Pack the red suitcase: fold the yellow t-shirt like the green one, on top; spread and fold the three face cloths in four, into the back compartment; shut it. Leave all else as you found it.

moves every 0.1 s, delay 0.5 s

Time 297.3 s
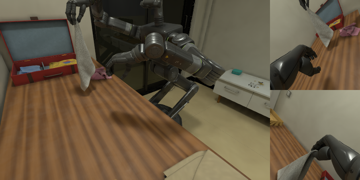C530 R425519452477590463453457423000t516539625i522554626m503549627r487547621l472549609e438524558 L480569404468594511589534469036t515479624i521428625m504428625r488427622l473425609e584565403

hold
hold
hold
hold
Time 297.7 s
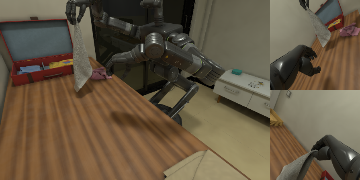C530 R425519452477590463453457423000t516539625i522554626m503549627r487547621l472549609e438524558 L480569404468594511589534469036t515479624i521428625m504428625r488427622l473425609e584565403

hold
hold
hold
hold
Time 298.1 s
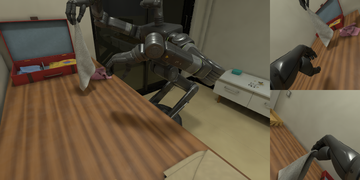C530 R425519452477590463453457423000t516539625i522554626m503549627r487547621l472549609e438524558 L480569404468594511589534469036t515479624i521428625m504428625r488427622l473425609e584565403

hold
hold
hold
hold
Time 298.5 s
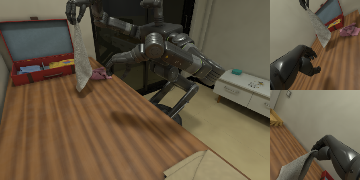C530 R425519452477590463453457423000t516539625i522554626m503549627r487547621l472549609e438524558 L480569404468594511589534469036t515479624i521428625m504428625r488427622l473425609e584565403

hold
hold
hold
hold
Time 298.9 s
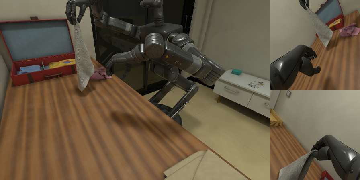C530 R425519452477590463453457423000t516539625i522554626m503549627r487547621l472549609e438524558 L480569404468594511589534469036t515479624i521428625m504428625r488427622l473425609e584565403

hold
hold
hold
hold
